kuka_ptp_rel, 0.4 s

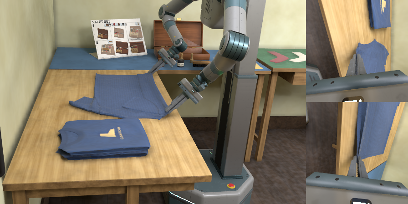R joints 38 56 -118 129 -29 -81 23, 364 -283 28, 70 -1 -71, 71 -1 70, 5. L joints 38 65 -116 127 -33 -70 25, 372 344 30, 71 0 -70, 70 -1 71, 4. Torso joints 874. Base. Camera 731 1920 710, -16 -91 -37, -99 15 5

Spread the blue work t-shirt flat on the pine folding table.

R: PTP_REL {A1 0.07, A2 0.07, A3 0.02, A4 0.08, A5 0.18, A6 0.09, A7 -0.08}
R: GRIP(22.2)
L: PTP_REL {A1 -0.01, A2 0.15, A3 -0.02, A4 -0.01, A5 -0.08, A6 0.17, A7 0.05}
L: GRIP(22.2)
